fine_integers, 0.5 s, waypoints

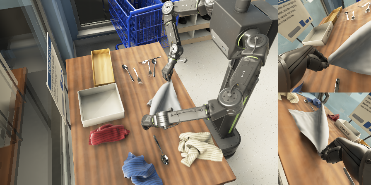R 363 -97 834, -7 16 -99, 88 47 1, 0, tips 12 41 103, 19 44 106, 4 42 107, -11 39 102, -23 41 92. L 596 249 887, -11 -13 -98, -71 70 -1, 0, tips 12 -38 104, 18 -42 106, 3 -37 105, -10 -38 103, -23 -39 92. Base. Camera 789 919 1906, -14 -66 -74, -97 24 -3
36263,-9736,83433,-15436,-25705,-1505,0,1241,4058,10306,1880,4399,10610,408,4187,10739,-1063,3888,10235,-2336,4057,9201,59555,24866,88726,11464,-27528,1169,0,1161,-3762,10375,1763,-4236,10557,348,-3671,10479,-1027,-3846,10262,-2283,-3939,9191,0,0,0

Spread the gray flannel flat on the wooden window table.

36251,-9726,83452,-15506,-25665,-1514,4760,1254,955,10365,1770,6891,10486,311,6839,10445,-1085,6739,10252,-2418,6688,9225,59566,24859,88721,11297,-27620,1244,0,1740,-6728,8601,1583,-2269,9561,438,-2923,10017,-1026,-3925,10260,-2313,-3989,9186,-3,-9,-2
